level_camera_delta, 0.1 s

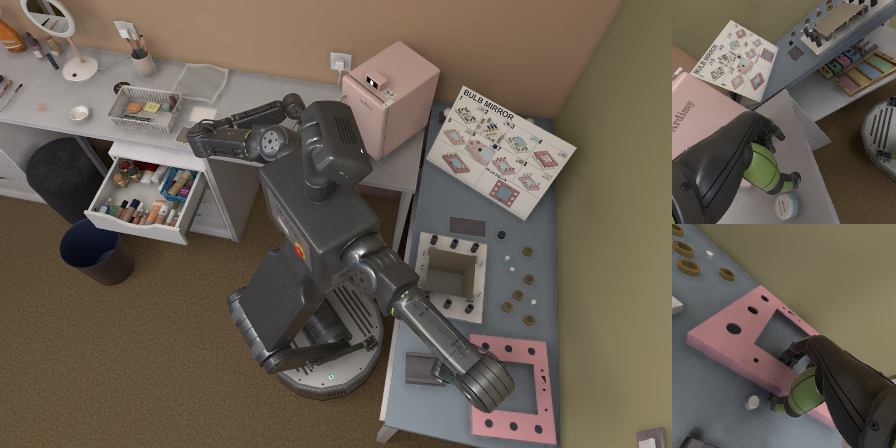R 412 1421 276, 13 99 -1, 98 -13 -11, 47, tips 15 14 124, 24 75 126, 6 76 125, -10 40 66, -21 39 60. L -29 1303 1019, 0 100 0, -99 0 10, 37, tips 15 -12 124, 15 -82 125, 6 -44 74, -9 -41 66, -21 -39 60. Base. Camera 1441, 0 87 49, 100 0 0

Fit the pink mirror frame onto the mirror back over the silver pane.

R500500500500500500492t500505500i500495500m500495500l500500500 L500500500500500500500t500500500m500500500r500500500l500500500 B500500500
